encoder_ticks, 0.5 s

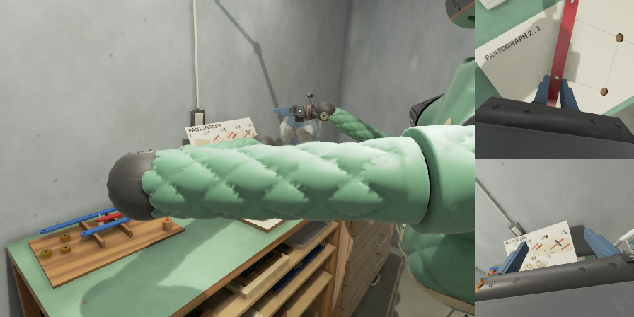R joints -27 56 47 127 49 -35 -146, 623 -668 1182, 100 -3 -7, -5 -97 -23, 110. L joints 84 13 -96 112 -112 69 41, 596 -239 934, 17 -32 -93, -88 -47 0, 21. Torso joints 685. Camera 308 676 1345, 35 -89 -28, -93 -37 0
1736,2690,2582,3489,2610,1655,385,110,3007,2196,957,3325,774,2834,2517,21,685

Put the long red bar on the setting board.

1736,2690,2582,3489,2610,1655,385,110,2999,2196,952,3322,764,2828,2517,0,685
